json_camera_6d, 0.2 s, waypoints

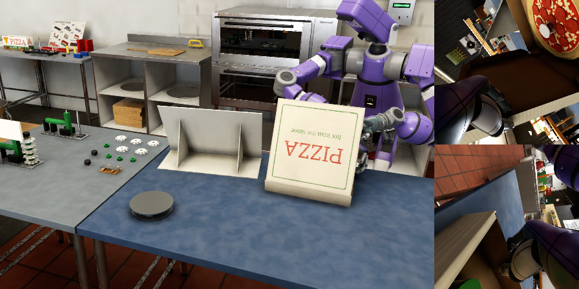R 548 108 1521, -25 93 -27, 93 15 -33, 0, tips 15 39 124, 26 50 125, 7 52 123, -10 42 56. L 501 -22 1341, -36 42 -83, 93 16 -32, 0, tips 14 -40 124, 23 -52 125, 6 -52 124, -10 -43 56. Base. Camera 1570, 1 -91 -41
{"right": {"position": [0.548, 0.108, 1.521], "rotation": [0.265, 0.337, 0.904, 0.931, 0.153, -0.330], "gripper": 0.000, "thumb": [0.015, 0.039, 0.124], "index": [0.026, 0.050, 0.125], "middle": [0.007, 0.052, 0.123], "ring": [-0.010, 0.042, 0.056]}, "left": {"position": [0.501, -0.022, 1.341], "rotation": [0.006, 0.895, 0.445, 0.933, 0.155, -0.324], "gripper": 0.000, "thumb": [0.014, -0.040, 0.124], "index": [0.023, -0.052, 0.125], "middle": [0.006, -0.052, 0.124], "ring": [-0.010, -0.043, 0.056]}, "base": [0.000, 0.000, 0.000]}

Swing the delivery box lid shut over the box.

{"right": {"position": [0.549, 0.111, 1.523], "rotation": [0.263, 0.331, 0.906, 0.932, 0.156, -0.327], "gripper": 0.000, "thumb": [0.021, 0.066, 0.112], "index": [0.020, 0.038, 0.119], "middle": [0.006, 0.043, 0.120], "ring": [-0.010, 0.043, 0.056]}, "left": {"position": [0.511, -0.017, 1.369], "rotation": [-0.007, 0.905, 0.426, 0.933, 0.159, -0.323], "gripper": 0.000, "thumb": [0.019, -0.067, 0.111], "index": [0.022, -0.046, 0.122], "middle": [0.004, -0.037, 0.116], "ring": [-0.010, -0.043, 0.056]}, "base": [0.000, 0.000, 0.000]}
